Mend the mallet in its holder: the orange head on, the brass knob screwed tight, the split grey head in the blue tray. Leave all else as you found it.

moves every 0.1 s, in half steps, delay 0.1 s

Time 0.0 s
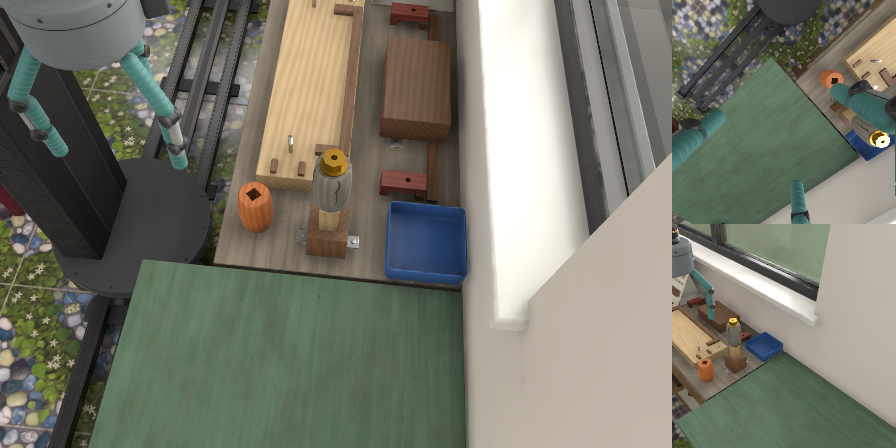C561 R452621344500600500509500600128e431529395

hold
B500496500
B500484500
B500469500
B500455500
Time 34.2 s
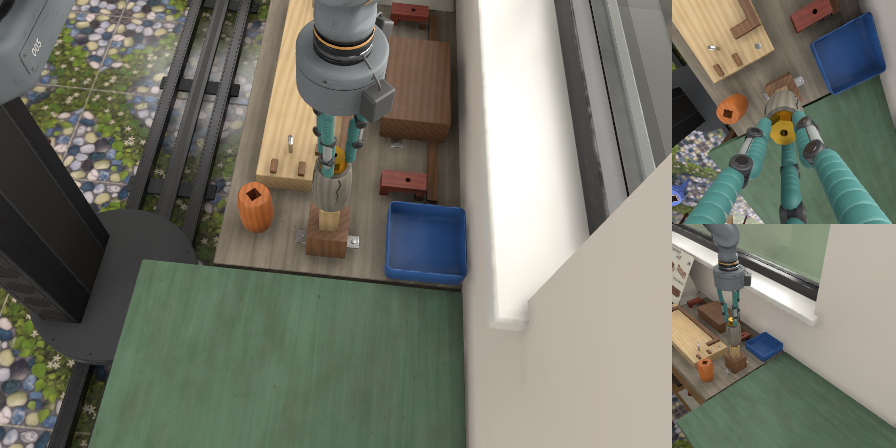C561 R508655363500600500596500529030e468543382

R500500500500380500500
R500500500500380500500
R500500500500380500500
R500500500500380500500
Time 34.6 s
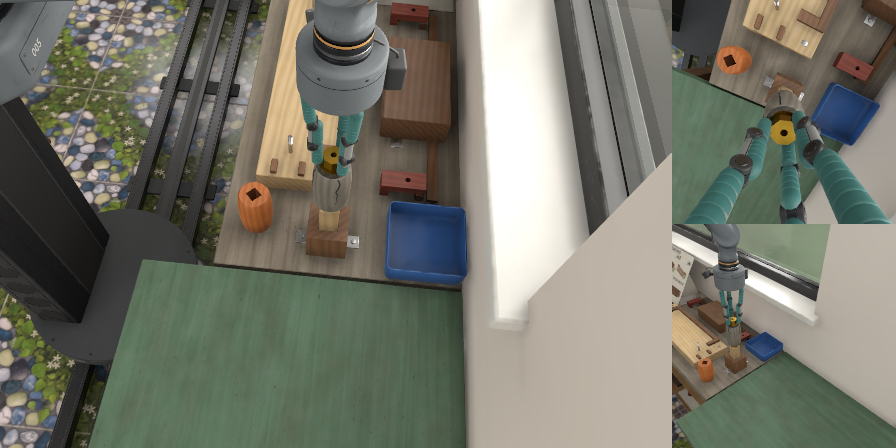C561 R508655363500600500537500593030e469541380

R500500500500380500500
R500500500500380500500
R500500500500382500500
R500500500500380500500
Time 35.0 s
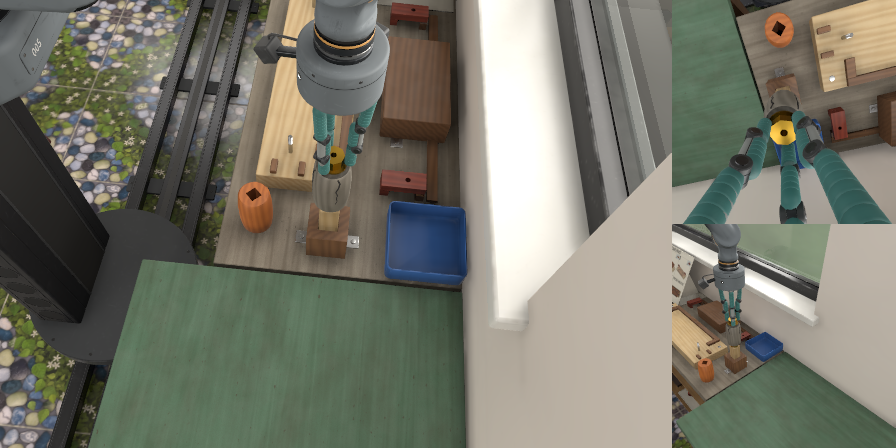C561 R508655363500600500451500587030e469540378

R500500500500380500500e499498496
R500500500500380500500
R501500501500380500500
R500500500500388500500
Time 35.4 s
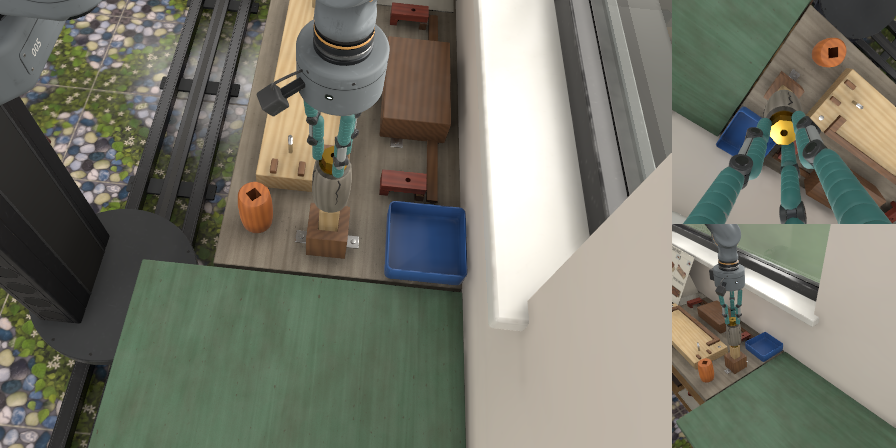C561 R508655363500600500401500516030e468540376

R499500499500404500500
R500494500501432499500
R500488500501470499500
R500480500
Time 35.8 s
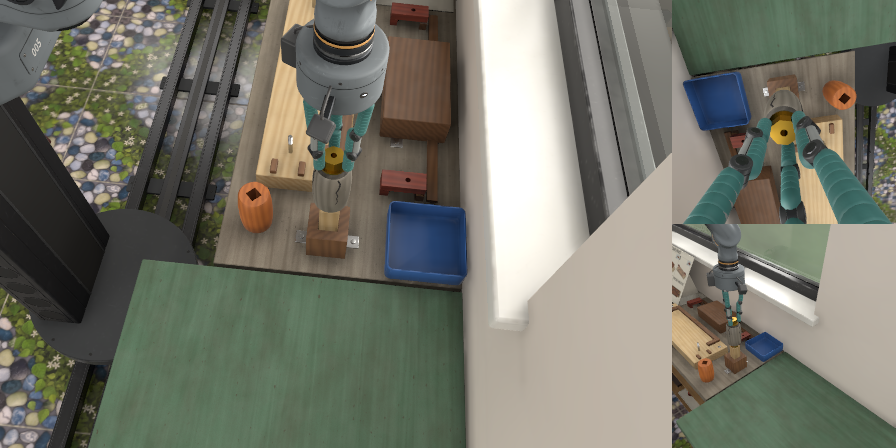C561 R508655363500600500414500449030e468540374

R500474500
R500474500
R500480500
R500488500
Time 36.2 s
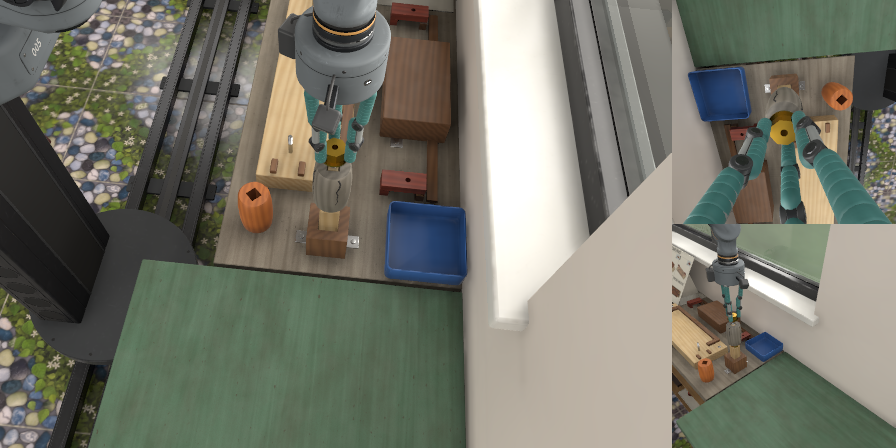C561 R508650363500600500416501446030e465537374

hold
hold
hold
R501504477
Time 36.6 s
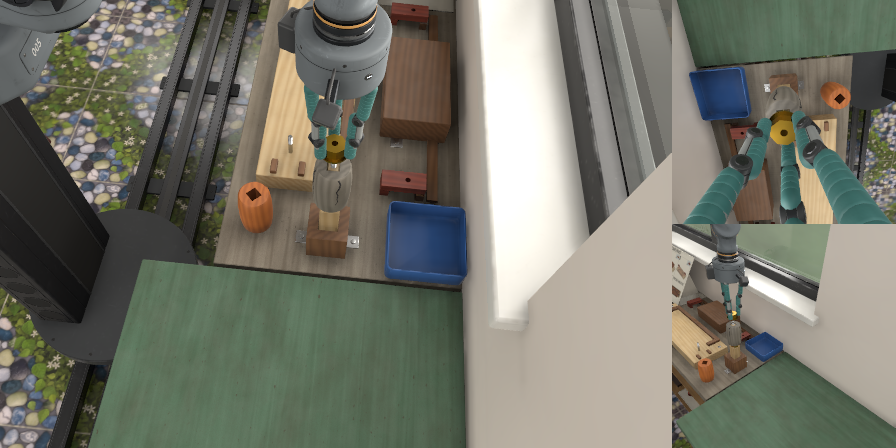C561 R508648363500600500416500446030e464537374

R501510450500498500500
R499518422500498500500
R499524404500498500500
R499536401499498499500
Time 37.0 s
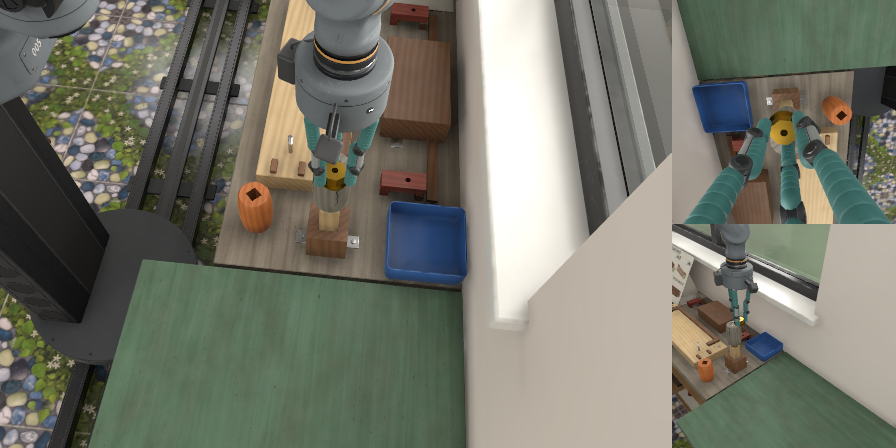C561 R508651351500600500416500445030e466539368

R498550412499498499500
R499572436499498499500
R499590457499498499500
R501602480
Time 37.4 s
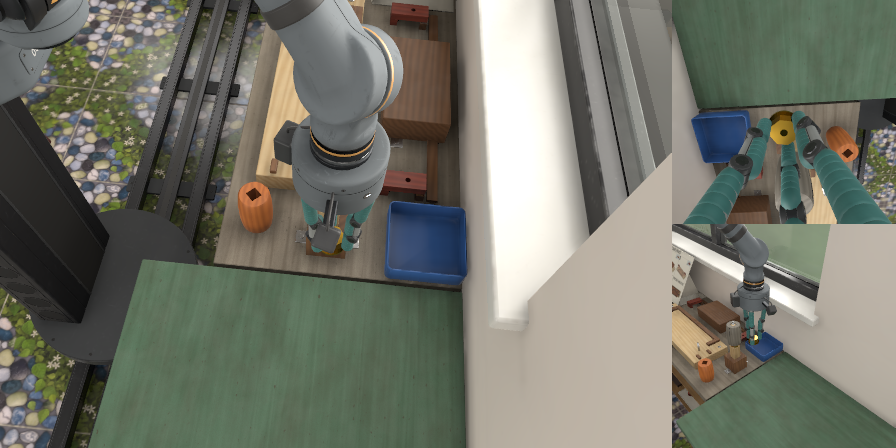C561 R508664334500600501417500444030e470547354

R500604494
R501604501
R500604503
R500606503499498499500
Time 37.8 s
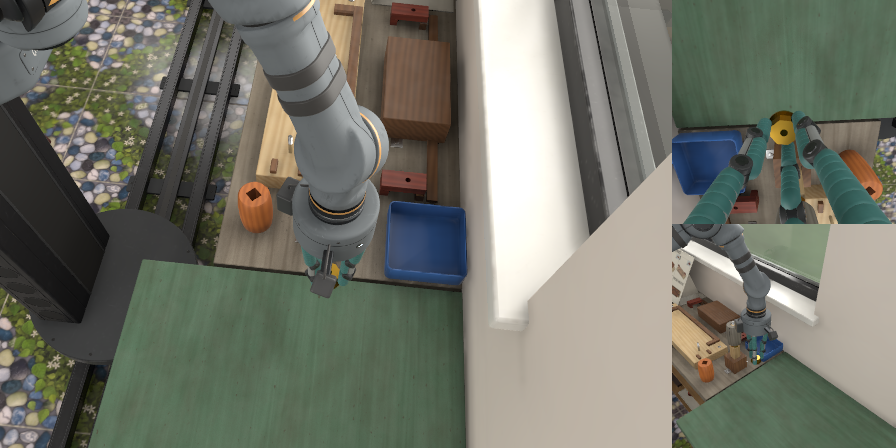C561 R508687332500600501418500443030e479562348

R500602503
R501588504
R501572504
R501548501
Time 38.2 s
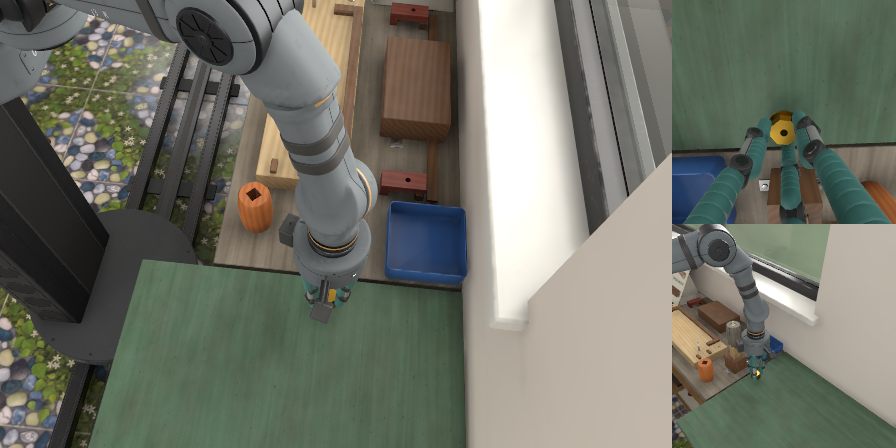C561 R508708332500600500418500443030e485579345

R501530501
R500514500
hold
hold
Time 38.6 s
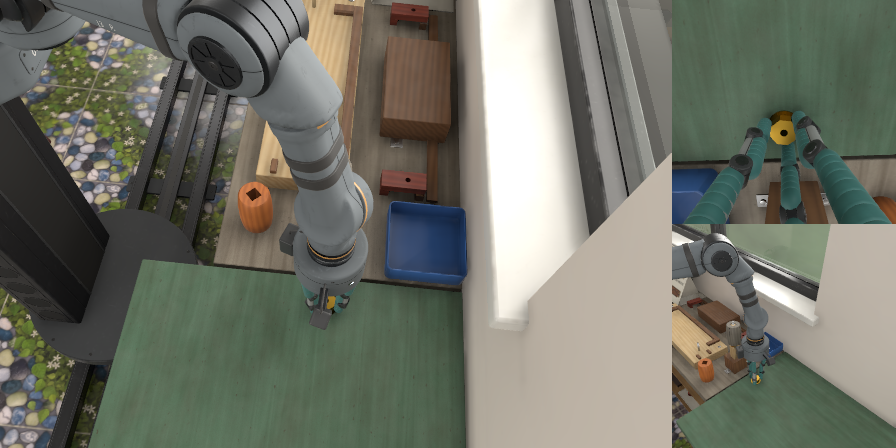C561 R508713332500600500418500443030e486586344

R500504500500500500516
hold
R500502500
hold
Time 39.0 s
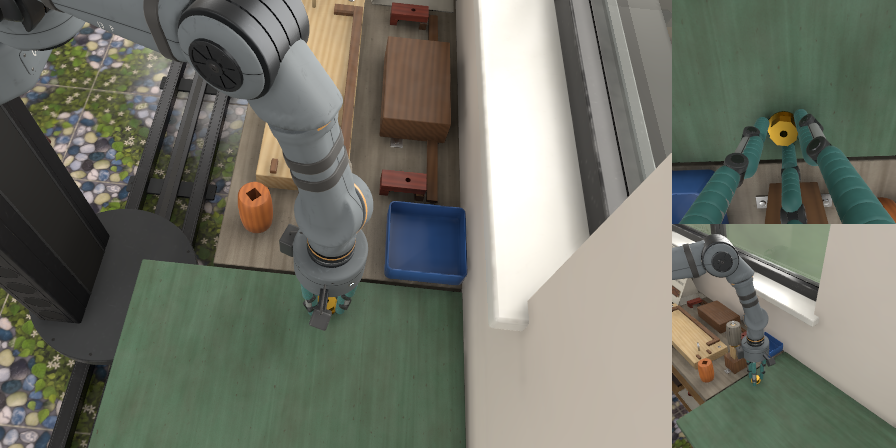C561 R508714332500600500418500443040e486586344

hold
hold
R500486500
R500462500
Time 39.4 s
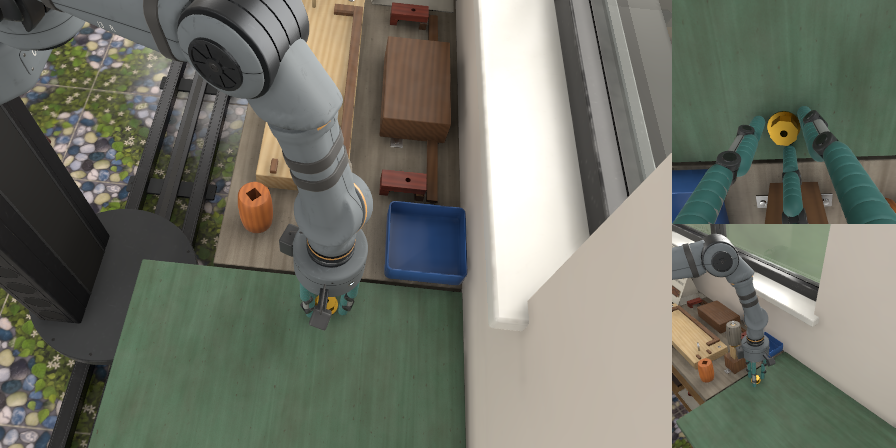C561 R508713332500600500418500443046e486586344

R500434500500502500500
R499408501
R499394501501502501500
R500390500501502501500
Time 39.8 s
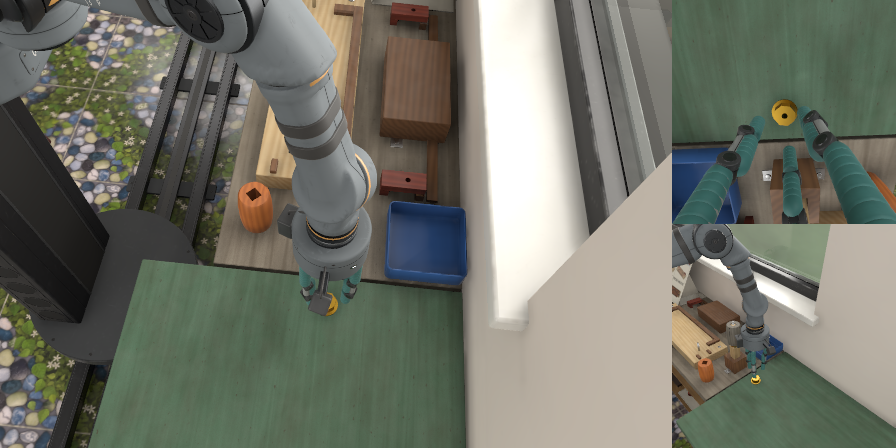C561 R508697332501600500417501444046e484574345

R500390500500504503500
R499390501
R500392508501504501500
R499392514501504501500e460438536
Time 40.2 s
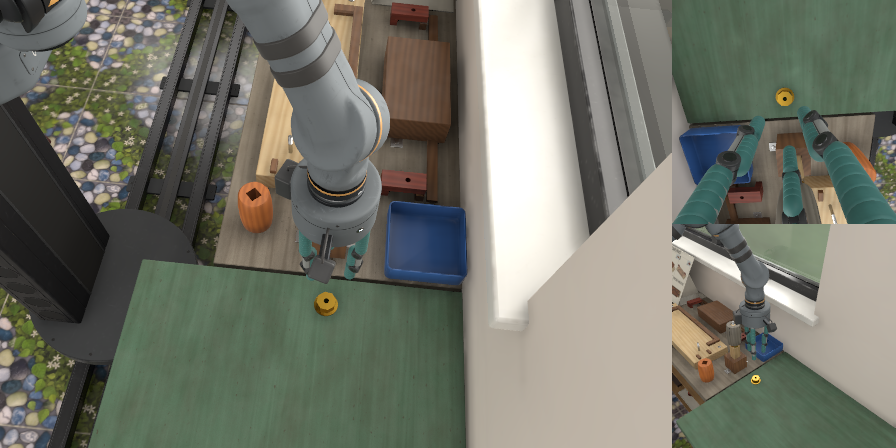C561 R508673333501600499416500445046e476556350

R499396528501504501500
R501402548501506501500
R501424569500510503534
R502450591500512503500
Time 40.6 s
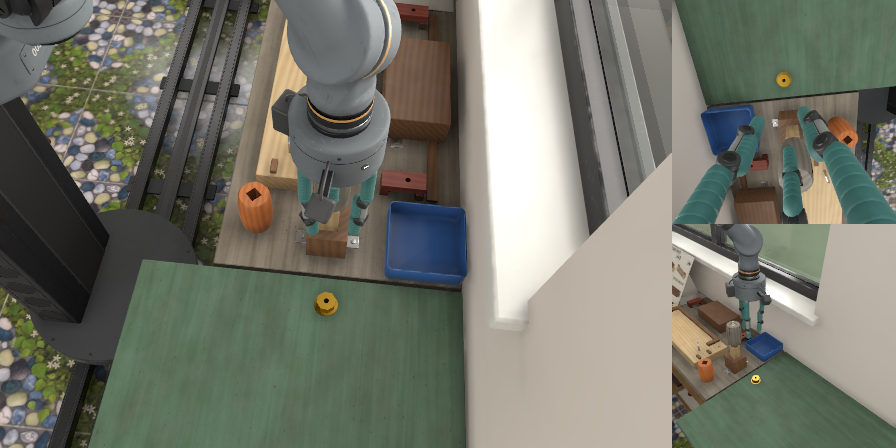C561 R508652340501600500414501449046e466543359

R501490599503510503500
R503532592501508501500
R501568567501508501500
R501586537501506501500
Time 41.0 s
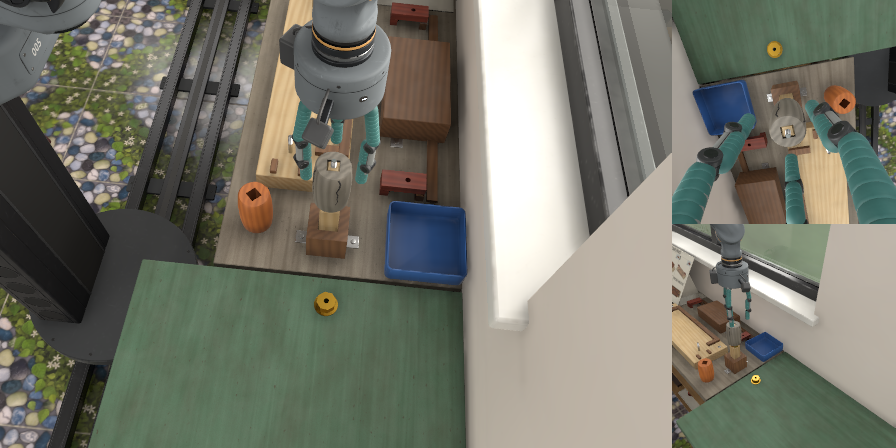C561 R508653360500600500410500455073e466539372

R499582514
R500560503501502499500
R499534499
R499514499
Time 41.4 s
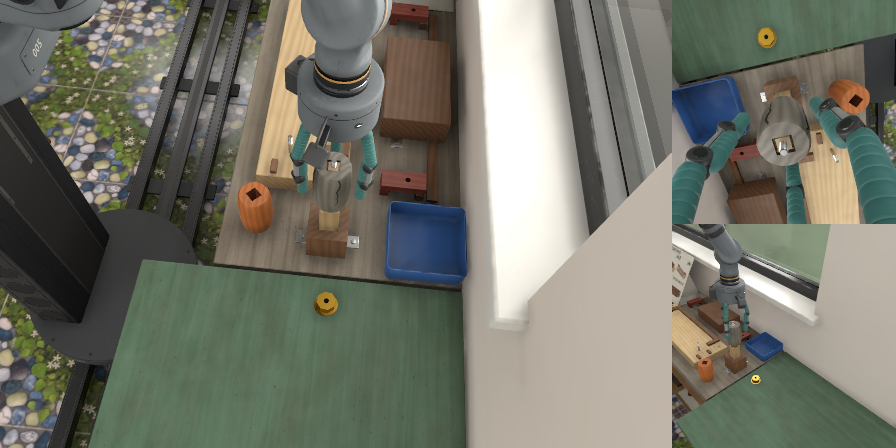C561 R509668363500600500409500458080e475546372

hold
hold
R500498500500500500460
R500498500500500500460
R500500500500500500460
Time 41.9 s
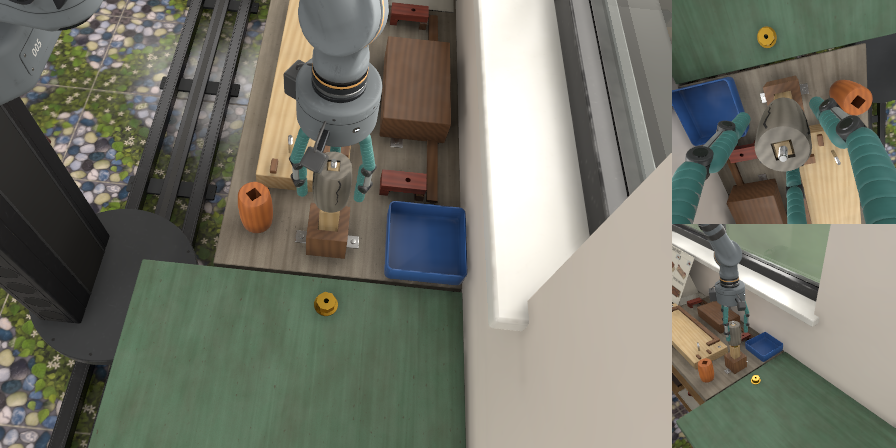C561 R508669363500600500409500458080e476547372

R500500500500500500460
R500500500500500500460
R500500500500500500460
R500500500500500500490
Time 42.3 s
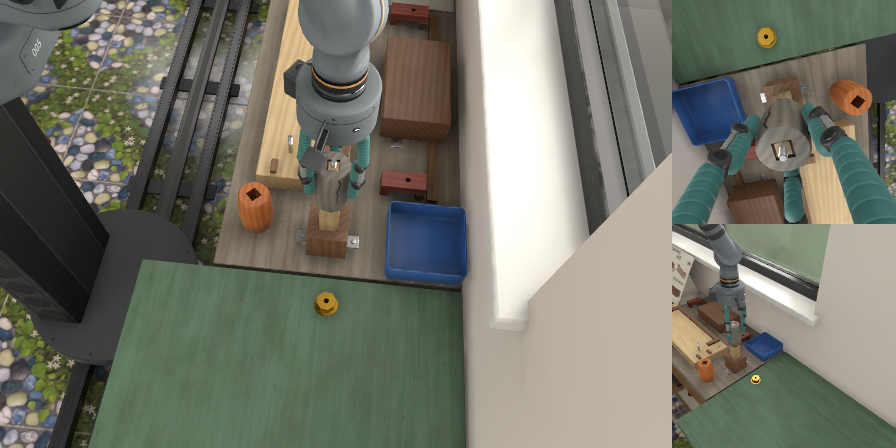C561 R508669363500600500409500458057e476547372

R500500500500500500490
R500498500500500500490
R500482500
R500464500
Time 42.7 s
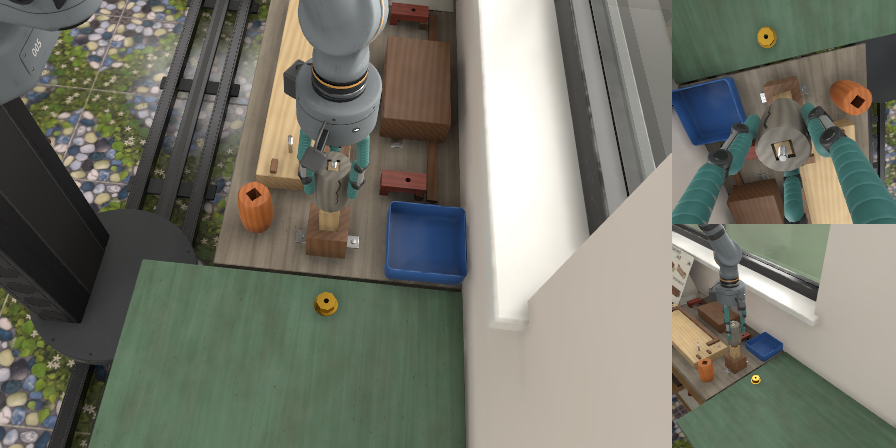C561 R508669363500600500409500458056e475547372

R500446500
R500436500
R500430500
R500432500
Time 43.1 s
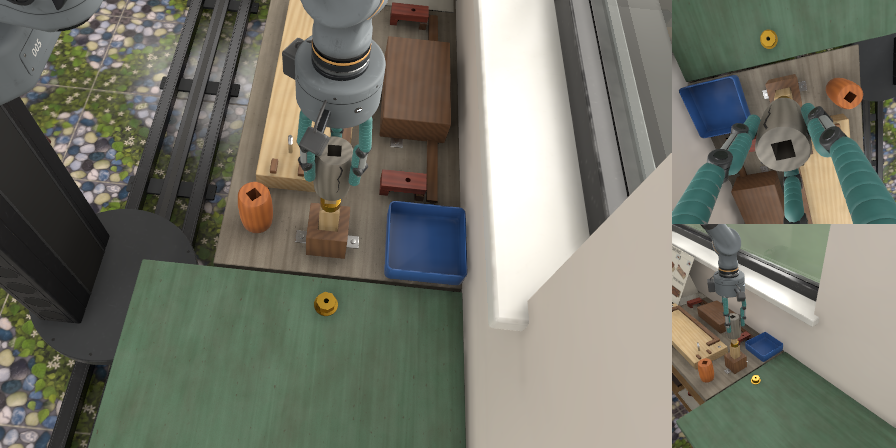C561 R508658363501600500409501458056e470541373

R500434500
R501438499
R500452500
R500468500
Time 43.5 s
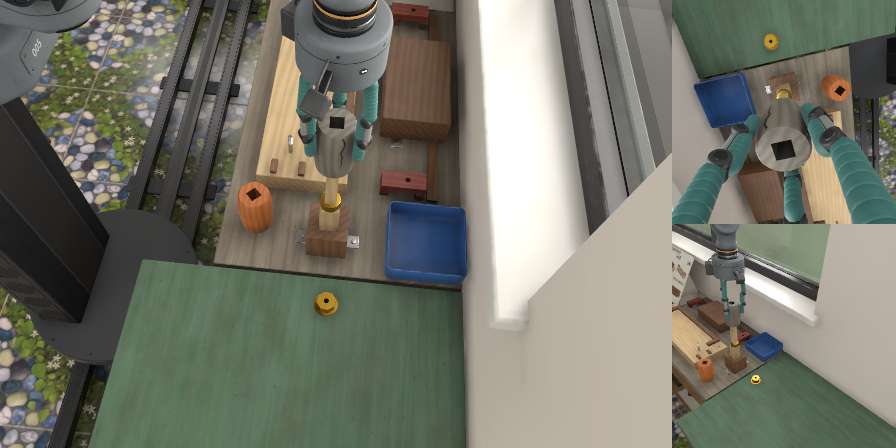C561 R509644363501600500409501458056e462536375

R500484500
R500494500
hold
hold
R521490500500504500500
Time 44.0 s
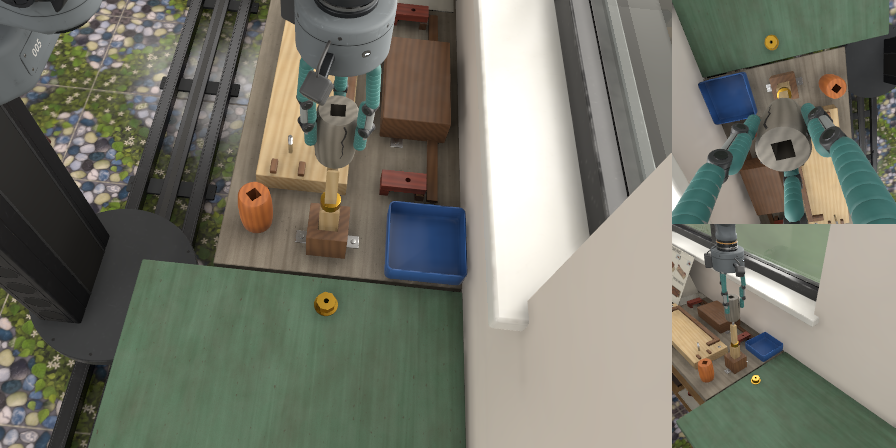C561 R508640363500600500409500458056e460535375

R547484501500508500500
R576492501500512500500
R600508500500514500500
R608528499499516499500
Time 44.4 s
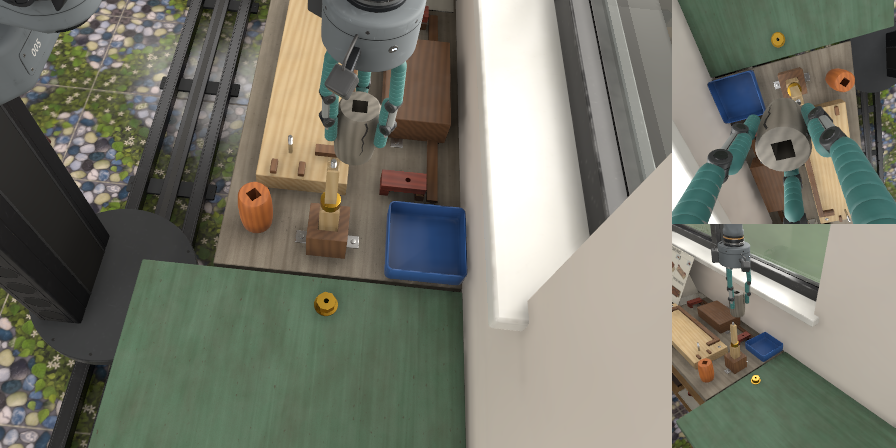C561 R518638363500600500407500463056e466539375

R605548499500516497500
R585568501499514496500
R568586500499512496500
R547598501499510496500
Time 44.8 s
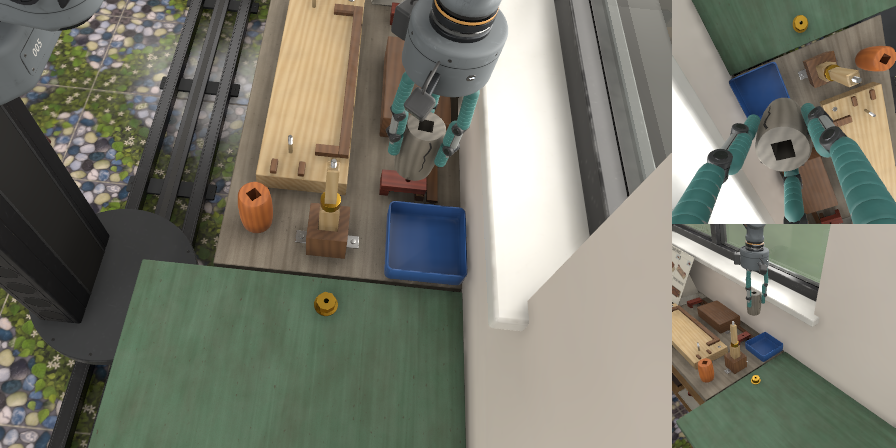C561 R538648363498600500403498474056e485557374

R527608500500508497500
R513612499
R506612497499504496500
R501612499
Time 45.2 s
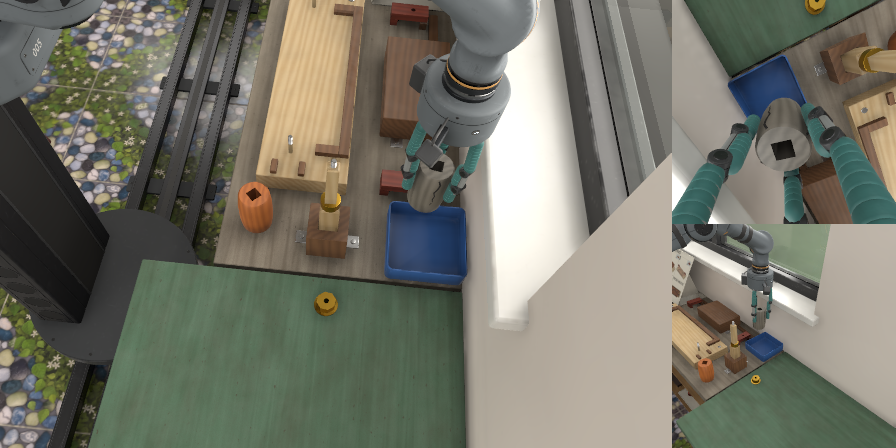C561 R545671363498600500402498479056e493573373

R500610500500504497500
R500598500
R501580499500502497500
R500556497
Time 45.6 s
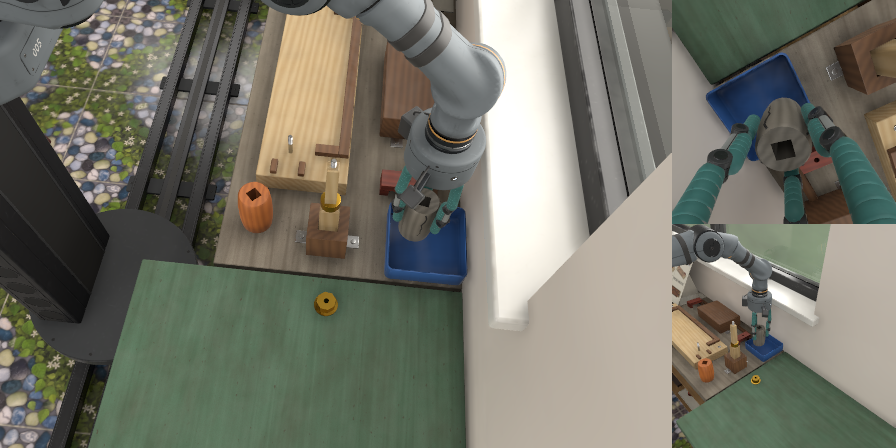C561 R545694363499600500402499482056e497589373

R500534497
R501514499
R500504500
hold
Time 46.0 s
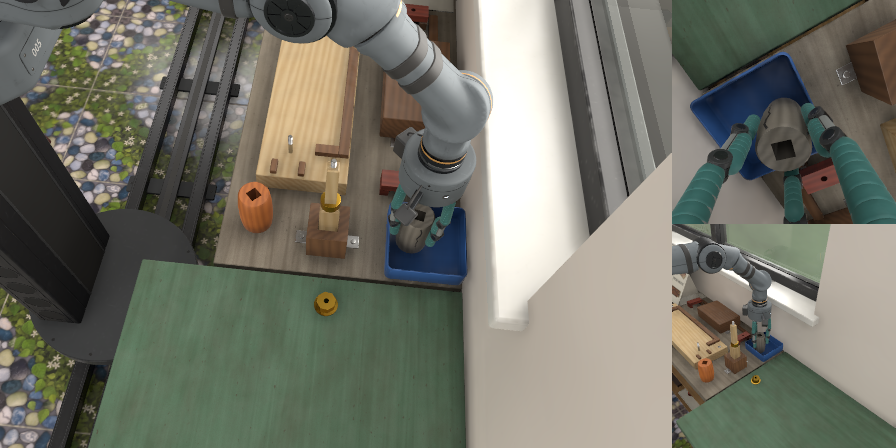C561 R545702362500600500402500482056e497596372

hold
R499504501500500500518
hold
hold
hold
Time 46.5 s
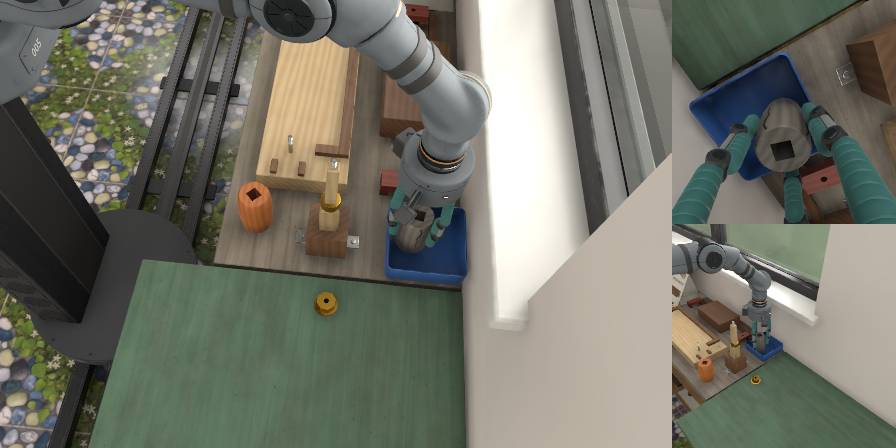C561 R545703363500600500402500482061e497596372

hold
hold
R501488499
R501466499
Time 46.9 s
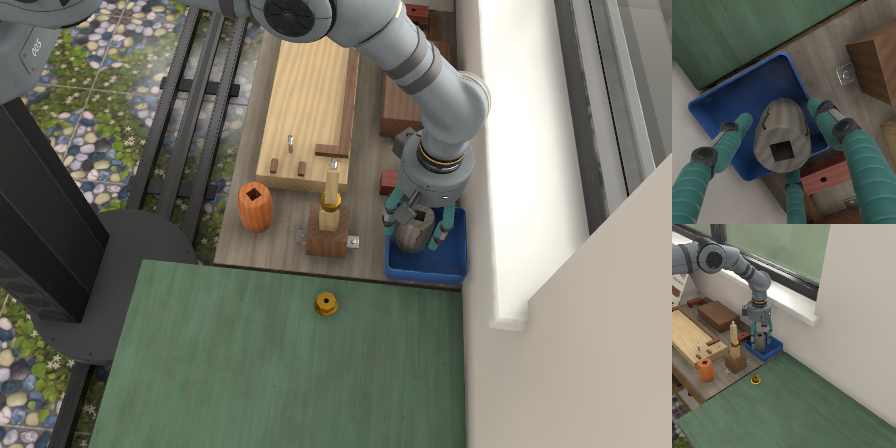C561 R545703363500600500402500482074e497596372

R500438500
R497412503
R488404514
R475408529
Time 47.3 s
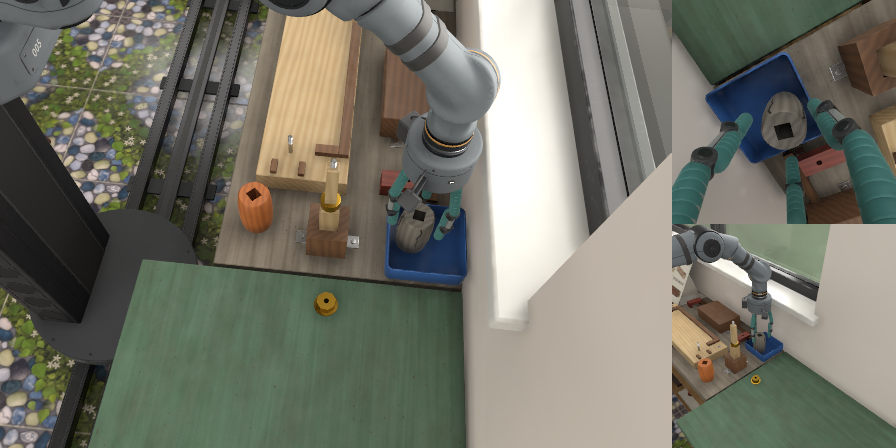C561 R545691363501600500402501482074e496585373

R455432549500500503506e475412541
R439462567
R427484575
R419496569
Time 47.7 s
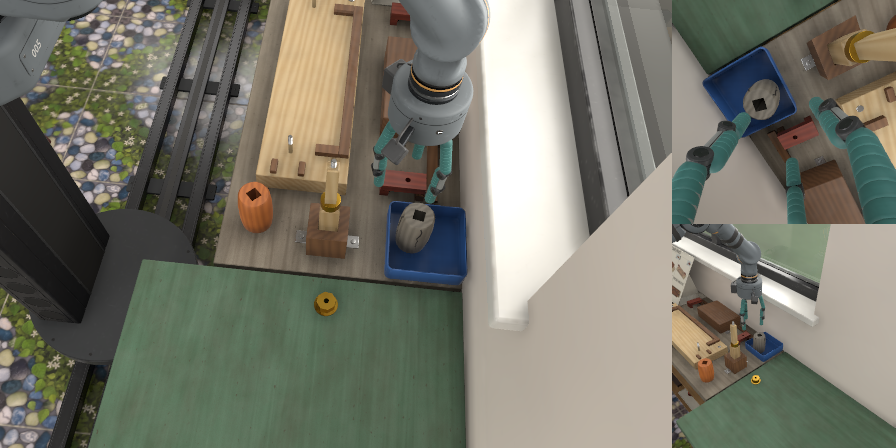C561 R537676372501600500402501482081e491565380

R411500554
R403500542
R398500525
R396500505
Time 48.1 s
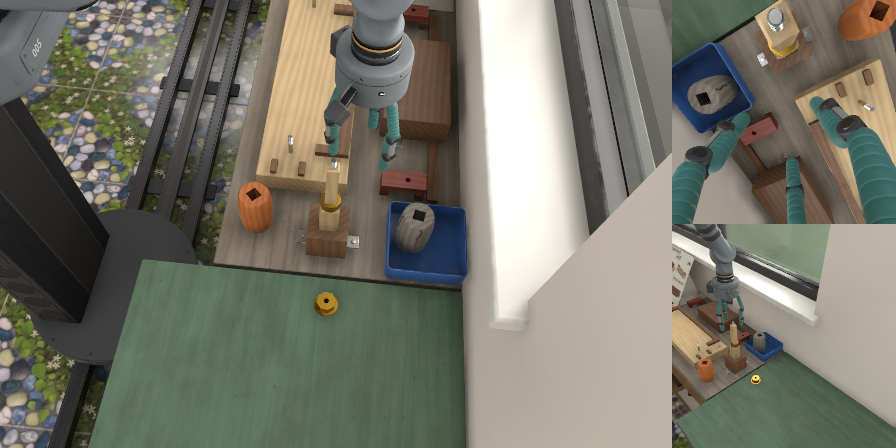C561 R518675384501600500402501482080e484553388

R397500485
R399502470
R401502457
R407504449
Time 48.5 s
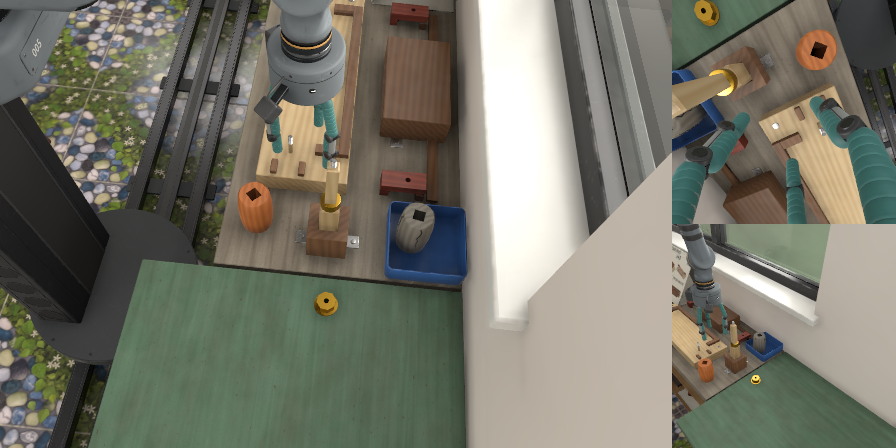C561 R496675382501600500402501482080e477546386

R427510453
R457518471
R479522486
R486522491
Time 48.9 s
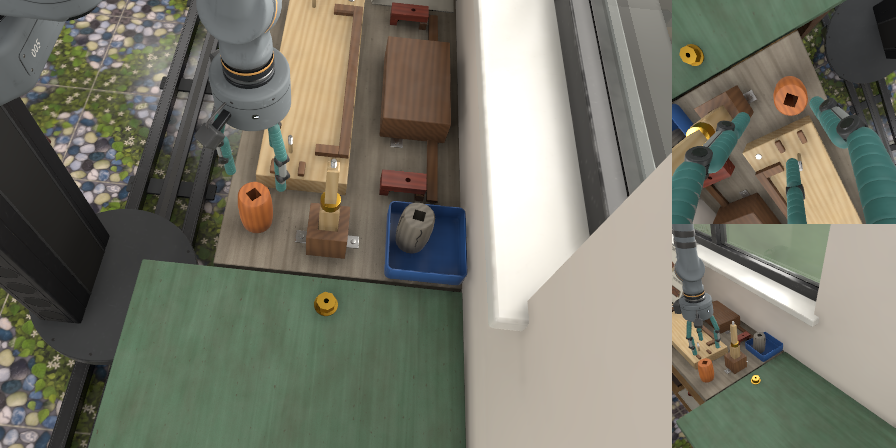C561 R481677373501600500402501482080e474545376

R482522489e500522492
R481524488
R485532495
R493534498
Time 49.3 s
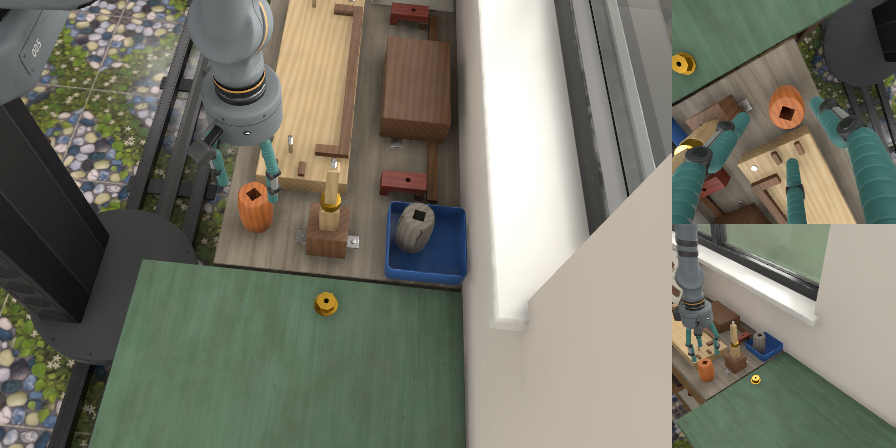C561 R478682371500600501402500482080e475549372

R500520497
Re440510547
Re434504549
Re434506549
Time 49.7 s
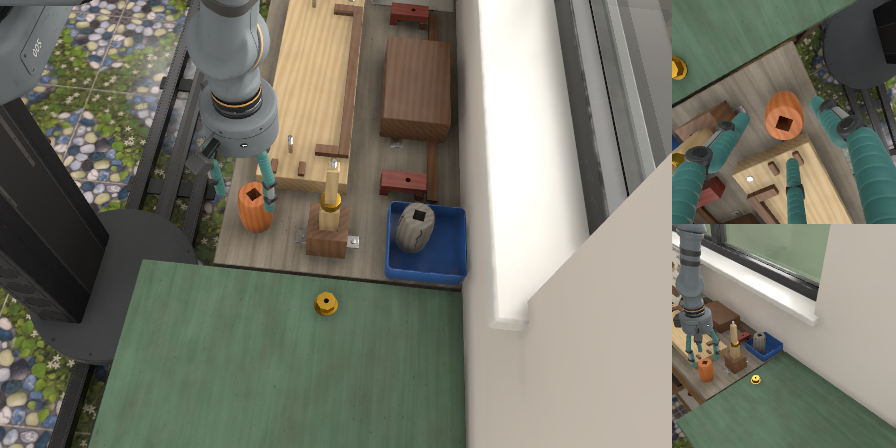C561 R477687371500600500402500482080e478554370

Re458504531
Re436506548
hold
hold
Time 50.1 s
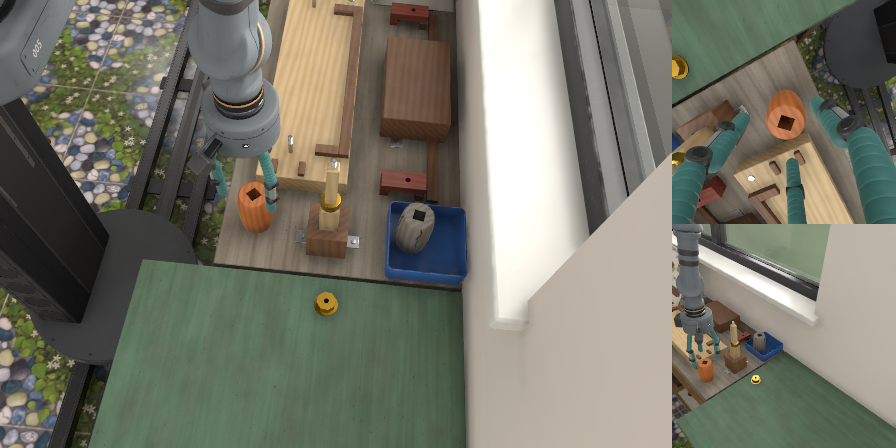C561 R477687371500600500402500482080e474554373

R503522497
R501546499
R500562503
R500566503
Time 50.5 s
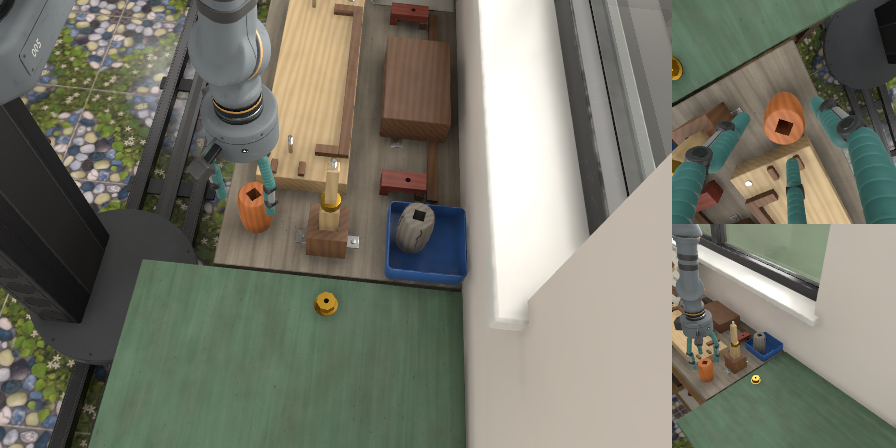C561 R477692371500600500402500482080e475559372

R499558501
R500540500
R500520500
hold
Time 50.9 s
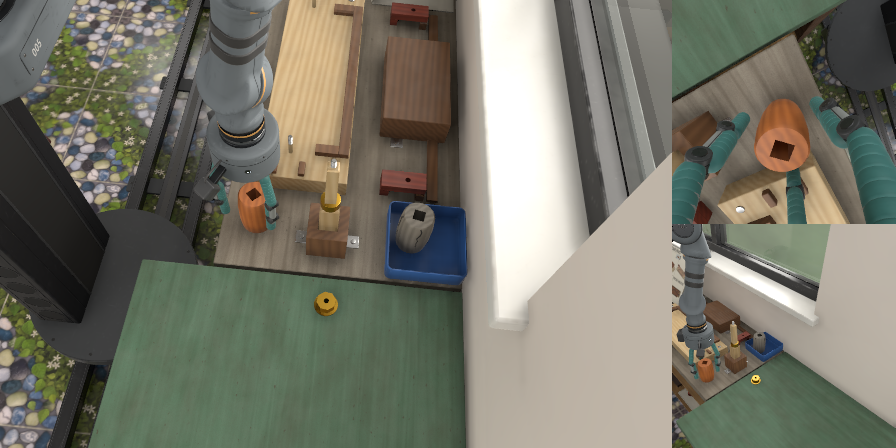C561 R477704371500600500402500482080e480571369

R499500501
hold
R500500500500500500460
R500500500500500500460
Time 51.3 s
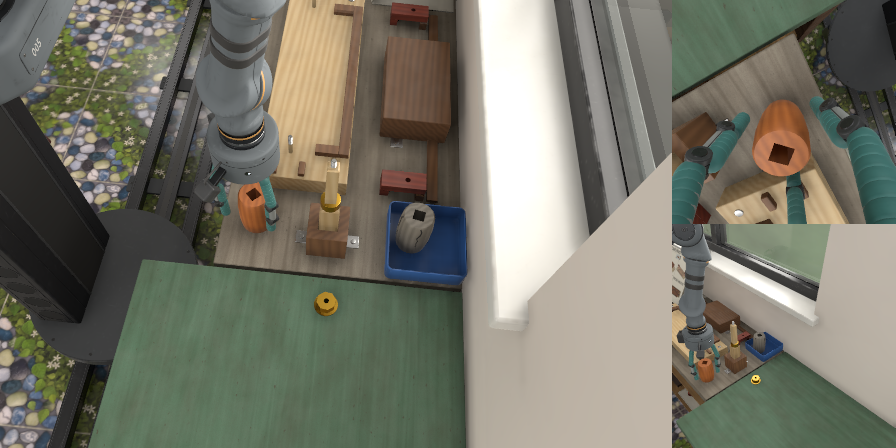C561 R477704371500600500402500482080e480572369

R500500500500500500460
R500500500500500500460
R500500500500500500460
R500500500500500500460
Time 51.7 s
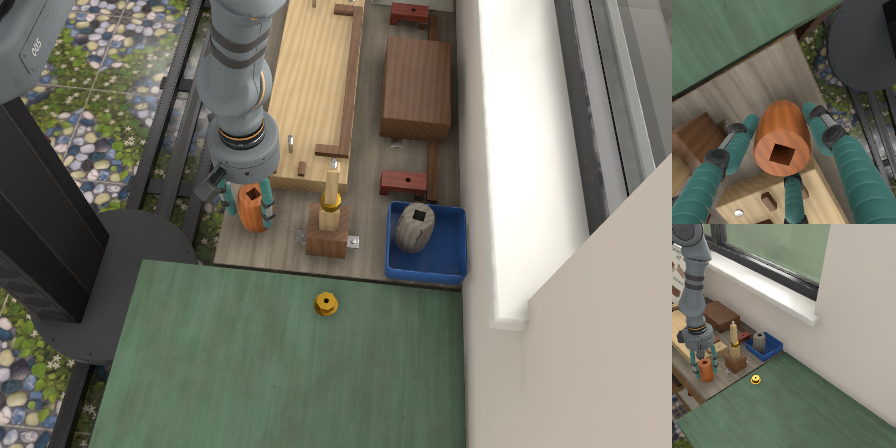C561 R477704371500600500402500482059e480572369

R500500500500500500460
R500500500500500500460
R500500500500500500460
hold
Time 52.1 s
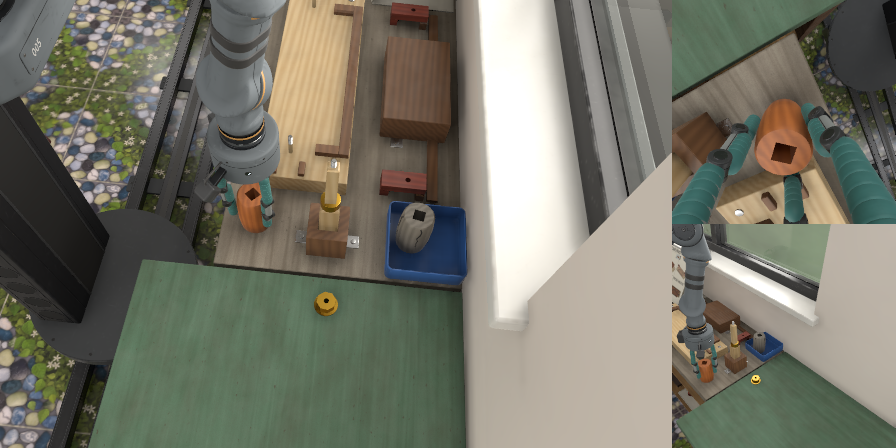C561 R477704371500600500402500482056e480572369

R500498500
R500486500
R500474500
R500464500500502500500
R499456501
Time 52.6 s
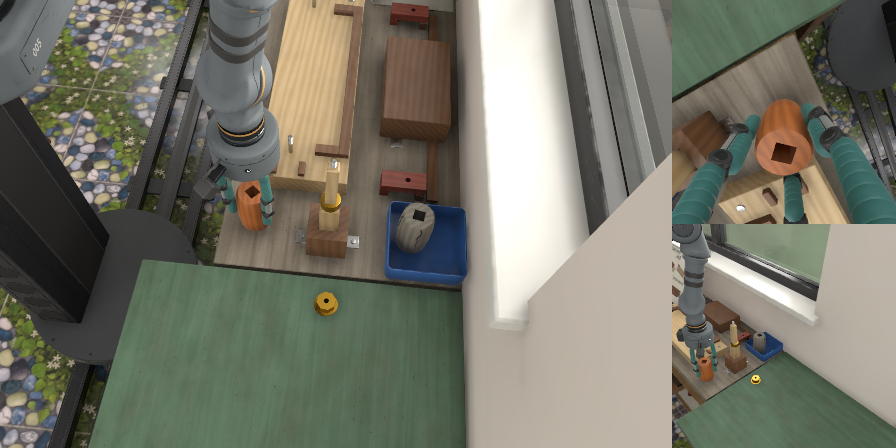C561 R477702371500600500402500482056e479569369

R500438500500504500500
R500418500500508500500
R500402500501512501500
R500396500501512501500e428408549
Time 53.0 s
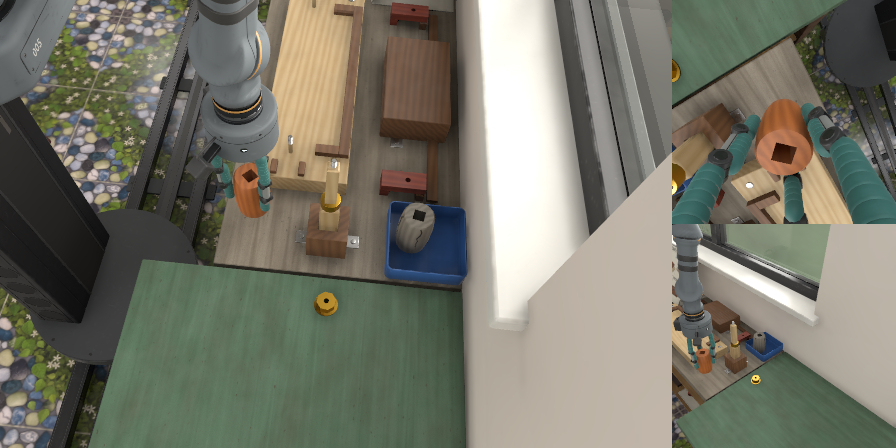C561 R477688371501600500401501486056e474556373

R500394500500512500500e420420557
R503392500500512500500e421430559
R511394498500516500500
R526398493501522501500
